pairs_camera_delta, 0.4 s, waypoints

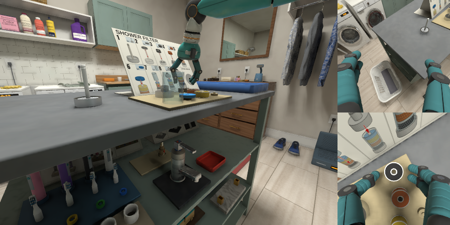R 67 -139 569, -10 80 59, 97 -6 24, 58, tips 0 -38 145, 12 37 146, -12 37 146. L -406 -176 -43, -12 38 92, 98 21 4, 126, tips 0 75 145, 12 -74 147, -12 -74 147. Base. Head -33 15. Camera 954, 0 -97 -26

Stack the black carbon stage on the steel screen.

R: position x=-1 y=+28 z=+8 rotation rx=-0.1 ry=+0.0 rz=+0.1 grip=+1 thumb thumb_x=+0 thumb_y=+0 thumb_z=+0 index index_x=+0 index_y=+0 index_z=+0 middle middle_x=+0 middle_y=+0 middle_z=+0 | L: position x=+0 y=+0 z=+0 | head pan=+0.1 tilt=+0.0
